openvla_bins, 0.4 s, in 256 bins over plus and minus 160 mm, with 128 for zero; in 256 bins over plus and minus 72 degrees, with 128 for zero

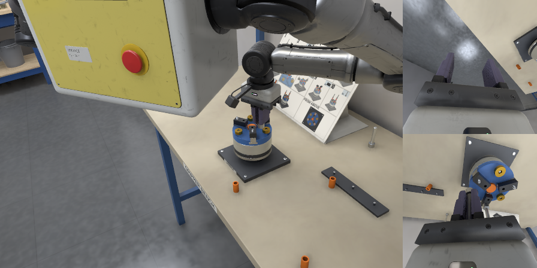R 167 -47 910, 12 81 57, -73 -32 60, 9. L -150 -166 1078, 11 81 58, 88 19 -44, 60. Base. Camera 698, -11 -81 -58

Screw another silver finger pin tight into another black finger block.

114 129 135 127 118 121 0 128 128 128 128 128 128 162 128 128 128
